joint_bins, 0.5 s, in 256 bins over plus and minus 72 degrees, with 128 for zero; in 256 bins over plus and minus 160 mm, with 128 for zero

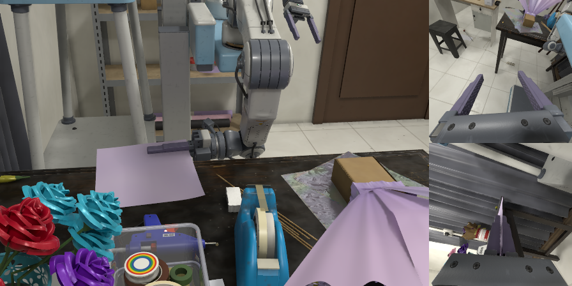R joints 95 93 126 -98 97 117, 23 -378 1, -100 -10 0, -2 20 -98, 2. L joints 23 28 145 71 56 23, 543 90 149, 12 -81 -58, -93 -30 22, 80. Torso joints 704. Camera 52 -1257 486, 12 88 -47, 99 -13 1

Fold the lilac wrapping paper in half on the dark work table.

127 120 134 128 127 65 0 128 128 128 128 128 128 255 128
